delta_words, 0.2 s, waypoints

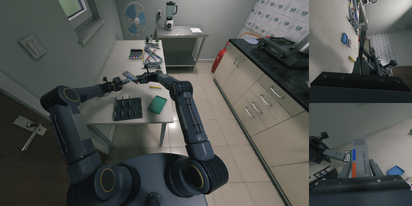R -161 563 699, -86 37 34, 41 11 91, 55. L -218 555 657, 69 23 69, 37 -93 -5, 2. Camera 702, 0 79 61, 100 0 0

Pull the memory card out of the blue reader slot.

R away 1 tipaway 0 close 10 L left 6 up 2 near 13 tipaway 0 close 2
